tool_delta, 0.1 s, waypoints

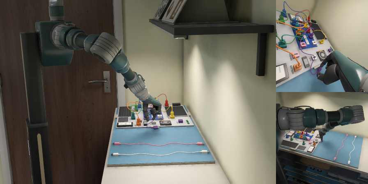R 50 522 1640, -3 100 3, 80 1 61, 10, tips 15 29 124, 15 65 125, 6 44 75, -10 40 66, -21 39 60. Camera 593, -1 23 97, 100 3 0

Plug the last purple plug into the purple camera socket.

R504498499498515522501t500500500i501500500m500500500r500500501l500500501
